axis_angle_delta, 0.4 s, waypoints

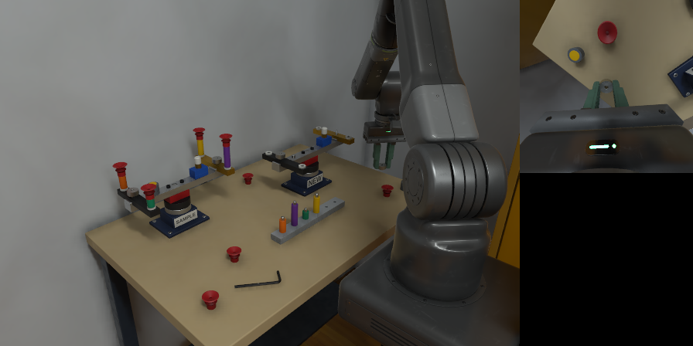R 398 -392 856, 0 0 -100, 65 76 0, 23. Base. Camera -165 622 1380, 65 -62 -44, -70 -72 -2

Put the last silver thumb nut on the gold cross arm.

position: 2.0 0.5 5.6; rotation: 0.00 0.00 1.00 21.4; gripper: 0.0
base: 0.0 0.0 0.0
